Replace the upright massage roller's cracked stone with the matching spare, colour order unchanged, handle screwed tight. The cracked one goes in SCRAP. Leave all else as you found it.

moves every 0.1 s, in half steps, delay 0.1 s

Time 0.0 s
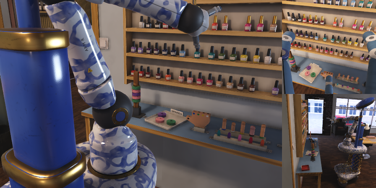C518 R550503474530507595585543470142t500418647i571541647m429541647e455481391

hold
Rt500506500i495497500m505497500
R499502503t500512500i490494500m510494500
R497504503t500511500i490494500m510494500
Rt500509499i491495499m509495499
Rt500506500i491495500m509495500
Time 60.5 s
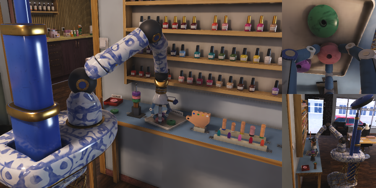C518 R527631561500600500409500459043t500471646i526514646m474515646e510513504

R501464502500502500500
R496436511499506498500
R491414524500510500500
R483406536500510500500
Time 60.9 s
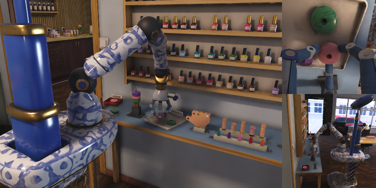C518 R527621562500600500408500462043t500471646i526514646m474515646e505506503

R478408543500510500500
R469410549500510500500
R462414552500512500500
R454420549500510500500i481490492m518488492
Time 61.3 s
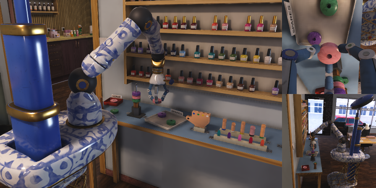C518 R522604570501600500405501468043t500471646i526514646m474515646e499500504

R447424548500510500500
R440426542500510500500
R429432538501510502500
R422444531501510502500
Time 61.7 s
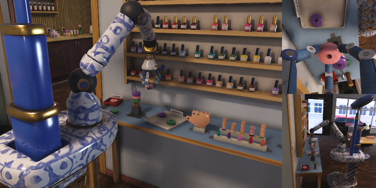C518 R509586581501600500403501476043t500471646i526515646m474515646e488492508

R420460522500510500500
R441490511498508501500
R469516503e501502506
R491518500501502502500e510506502
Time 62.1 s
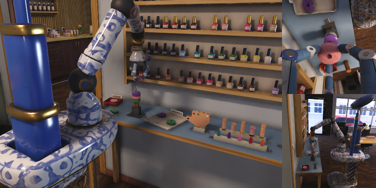C518 R495580585501600500402501482043t500471646i526515646m474515646e482489509

hold
hold
R500500500
hold
R498504501
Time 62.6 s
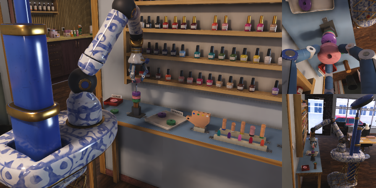C518 R494582585500600500401500483043t500471646i526515646m474515646e484490509

R499510503
R501516502
R500520500
R500530500
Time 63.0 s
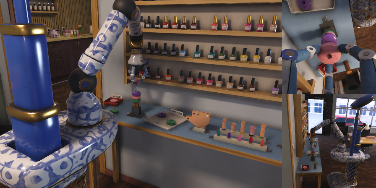C518 R494584585500600500401500483043t500471646i526515646m474515646e484491510

R500538500
R500542500
R500538500
R500530500
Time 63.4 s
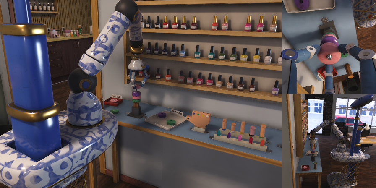C518 R494592585500600500401500483043t500471646i526515646m474515646e487493512

R500520500
hold
R500502500
hold
